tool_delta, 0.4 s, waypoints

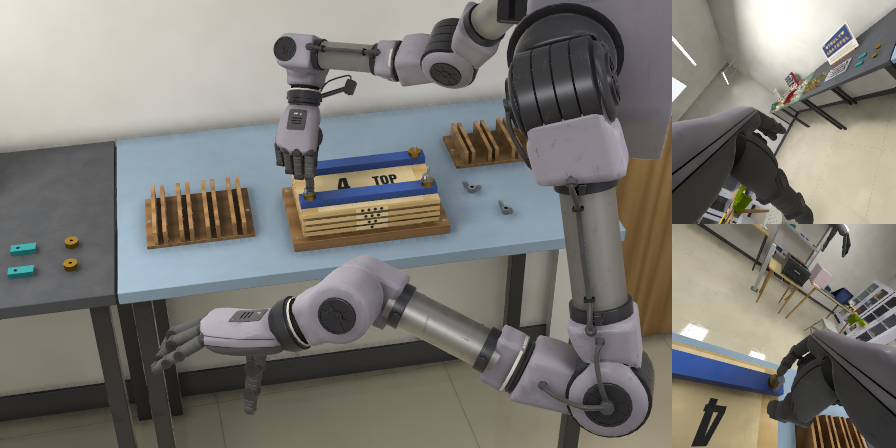R -83 1141 1708, 1 100 -1, -19 -1 -98, 22, tips 15 20 125, 22 69 125, 5 43 74, -11 40 66, -27 37 59. L -184 955 988, -44 89 -14, 85 36 -38, 96, tips 15 12 123, 26 -105 124, 5 -106 125, -16 -106 122, -40 -102 103. Base. Camera 1264, -2 59 81, 100 3 0

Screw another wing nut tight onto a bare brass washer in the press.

R493504503501499501507t500500500i501514502m500500500r500500500l500500499 L498498500500500500500 B500500500
